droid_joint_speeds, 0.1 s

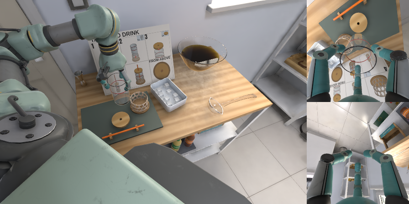R joints 72 72 -71 131 95 -100 35, 449 -346 200, 42 -4 -91, 54 82 21, 34, tips 0 -25 146, 21 12 147, -22 13 147. L joints 60 79 -54 123 131 -122 52, 356 407 201, 0 0 -100, -84 54 0, 72, tips 0 45 146, 38 -22 146, -38 -22 146. Torso joints 405. Base. Head 35 52. Camera 86 44 632, 50 35 -79, 57 -82 0

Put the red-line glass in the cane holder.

[0.00, 0.00, 0.00, 0.01, 0.00, -0.01, 0.01, 0.76, 0.000, 0.000, 0.000, 0.000, 0.000, 0.000, 0.000, 0.000, 0.000, 0.17, -0.45, -0.15, -0.27, -0.02, -0.18, 0.26, 0.60, 0.000, 0.000, 0.000, 0.000, 0.000, 0.000, 0.000, 0.000, 0.000, 0.000, 0.000, 0.000, 0.00, 0.00, 0.00]
